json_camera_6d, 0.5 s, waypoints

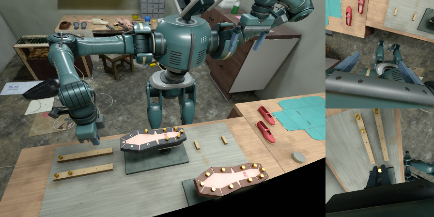R -232 108 541, -7 68 73, -21 -72 66, 10. L 337 -253 646, -7 68 73, -97 12 -20, 110. Base. Camera 1541, 7 -68 -73
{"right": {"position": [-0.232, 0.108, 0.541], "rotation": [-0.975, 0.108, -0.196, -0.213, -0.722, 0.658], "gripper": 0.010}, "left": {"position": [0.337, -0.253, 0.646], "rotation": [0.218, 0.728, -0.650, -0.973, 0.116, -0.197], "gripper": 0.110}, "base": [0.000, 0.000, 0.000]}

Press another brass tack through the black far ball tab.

{"right": {"position": [-0.106, 0.098, 0.527], "rotation": [-0.975, 0.112, -0.193, -0.213, -0.722, 0.658], "gripper": 0.000}, "left": {"position": [0.337, -0.252, 0.646], "rotation": [0.218, 0.728, -0.650, -0.973, 0.115, -0.198], "gripper": 0.110}, "base": [0.000, 0.000, 0.000]}
